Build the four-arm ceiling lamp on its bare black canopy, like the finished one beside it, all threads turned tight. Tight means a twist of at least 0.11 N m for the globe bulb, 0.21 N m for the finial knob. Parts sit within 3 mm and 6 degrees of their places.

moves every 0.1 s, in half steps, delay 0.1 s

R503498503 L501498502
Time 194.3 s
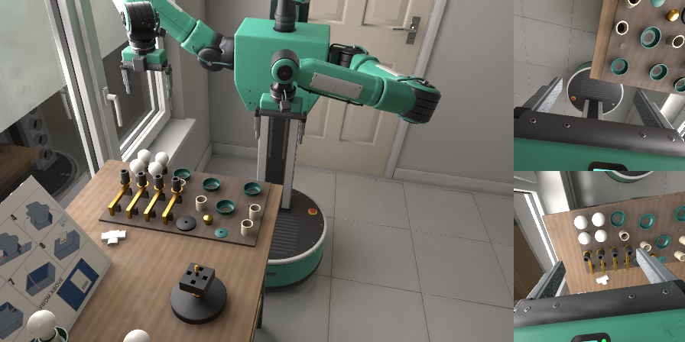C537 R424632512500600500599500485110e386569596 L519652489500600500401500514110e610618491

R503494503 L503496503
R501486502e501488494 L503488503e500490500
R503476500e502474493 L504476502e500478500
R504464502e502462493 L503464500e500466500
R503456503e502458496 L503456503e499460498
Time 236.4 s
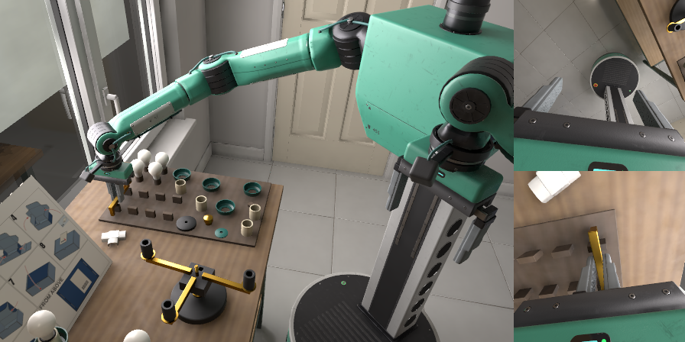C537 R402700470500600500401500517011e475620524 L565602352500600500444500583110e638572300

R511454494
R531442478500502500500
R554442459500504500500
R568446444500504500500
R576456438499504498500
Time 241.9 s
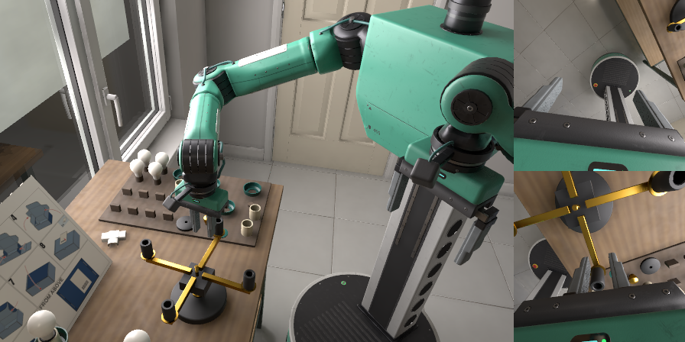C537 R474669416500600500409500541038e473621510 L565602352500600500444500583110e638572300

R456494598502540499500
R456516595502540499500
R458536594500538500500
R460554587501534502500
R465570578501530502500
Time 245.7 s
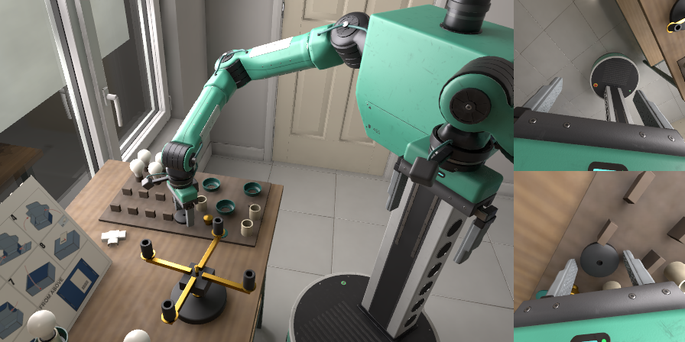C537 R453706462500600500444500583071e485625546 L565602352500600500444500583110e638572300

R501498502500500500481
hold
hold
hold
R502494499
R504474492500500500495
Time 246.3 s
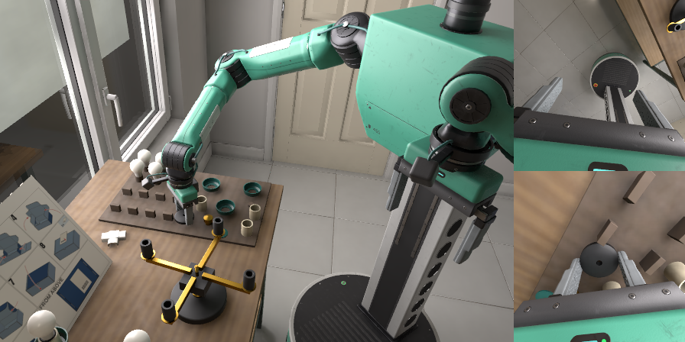C537 R453706462500600500444500583056e485625546 L565602352500600500444500583110e638572300

R508450481
R514436460
R521432437
R525436420
R526442414
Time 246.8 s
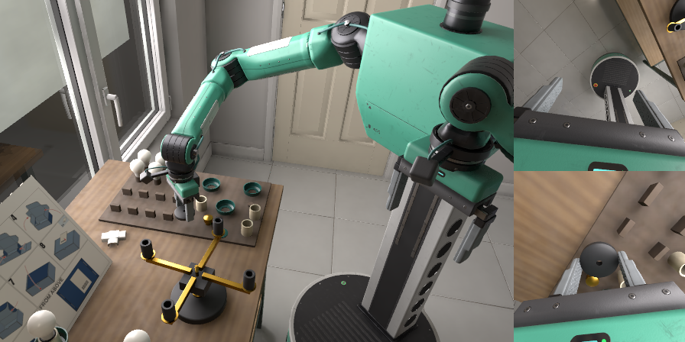C537 R456693452500600500444500583056e482623542 L565602352500600500444500583110e638572300

R527448413e475502428
R529452412
R528454410
R528458408
R528462408
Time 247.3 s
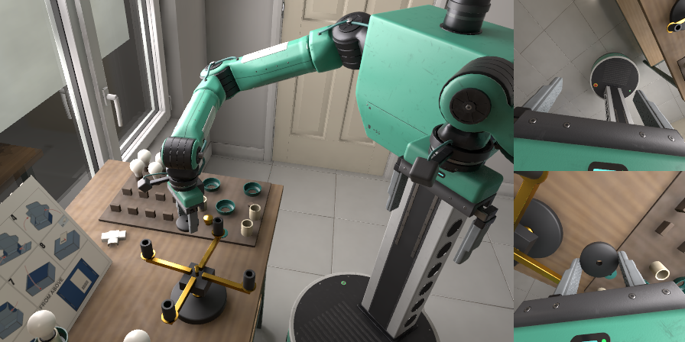C537 R462680428500600501444499583056e476624523 L565602352500600500444500583110e638572300

R529464406
R529468406497500500500
R529472406
R527482413
R526494424
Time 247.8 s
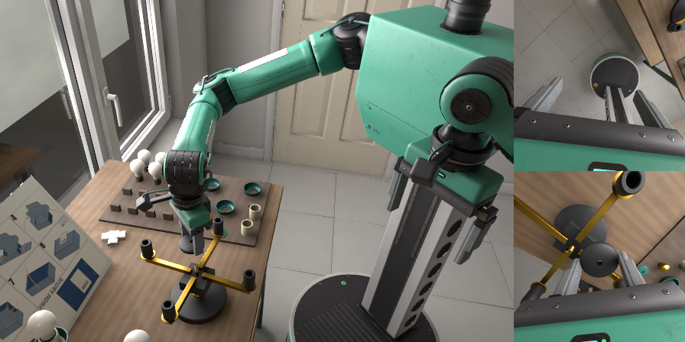C537 R470672403500600500444500583056e474624499 L565602352500600500444500583110e638572300

R516510450
R508520475
R503516495
hold
hold
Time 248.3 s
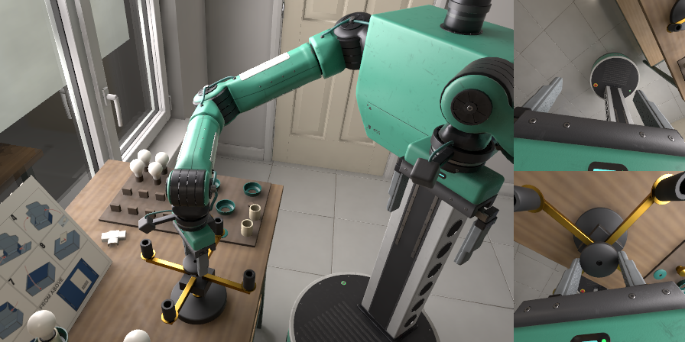C537 R473675393500600500444500583056e476626487 L565602352500600500444500583110e638572300

R500498503
hold
hold
R501498504
R499498506
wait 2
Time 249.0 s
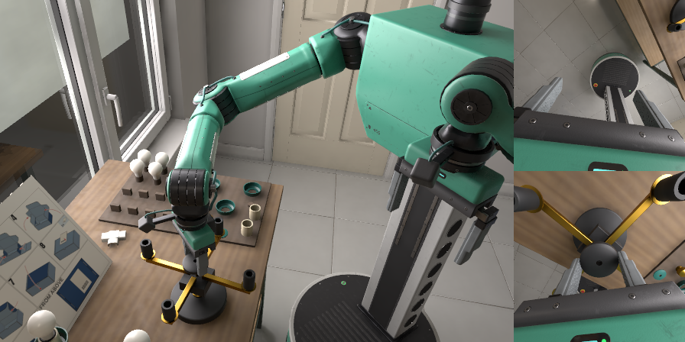C537 R472675394500600500444500583056e476626488 L565602352500600500444500583110e638572300

hold
R503502503
R505506503
R505512503
R503514503
R501520504
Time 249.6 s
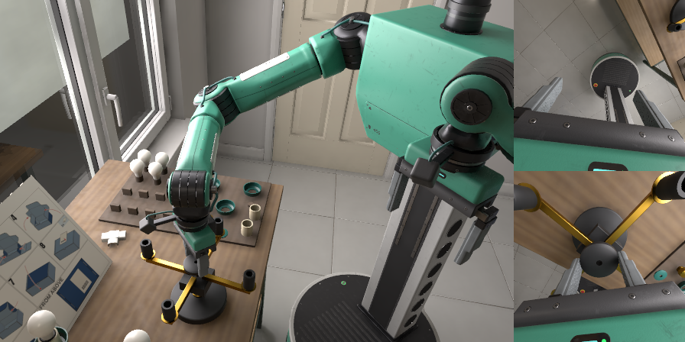C537 R473677394500600500444500583056e476627488 L565602352500600500444500583110e638572300

R500526503
R501522502
R501514502
hold
hold
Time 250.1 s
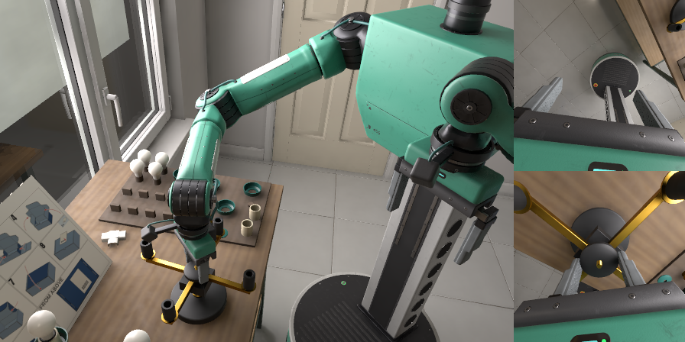C537 R473682394500600500444500583056e478629488 L565602352500600500444500583110e638572300

hold
R501502504500500500511
hold
hold
R501496502
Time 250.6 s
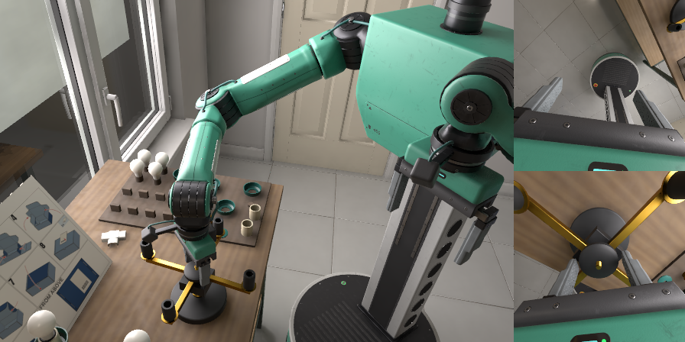C537 R473683394500600500444500583067e478629488 L565602352500600500444500583110e638572300

R503492503
R502472506500504500500
R501450514500510500500
R505436537500528500500
R511434564500548500484
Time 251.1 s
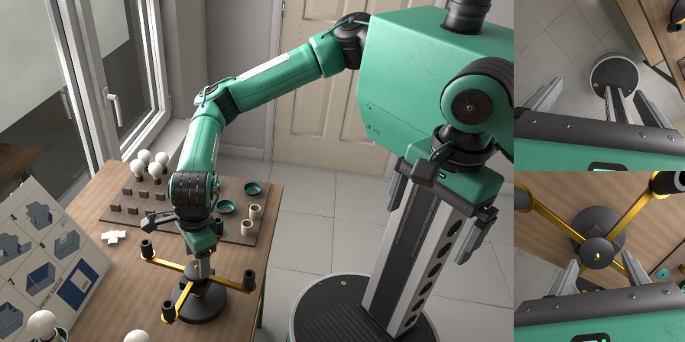C537 R473676396500600500449500586067e476627489 L565602352500600500444500583110e638572300

R516444585502566499500
R516456595502574499500
R515472601502578499500
R515486601502578499500
R517502603502578499500
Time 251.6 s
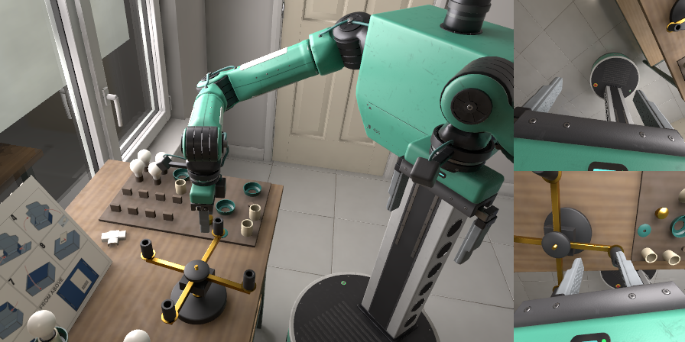C537 R477664419500600500509500600051e475626509 L565602352500600500444500583110e638572300

R517518600500578500500
R516540593500572500500
R513558582502564499500
R510578566502550499500
R508590548500536500500
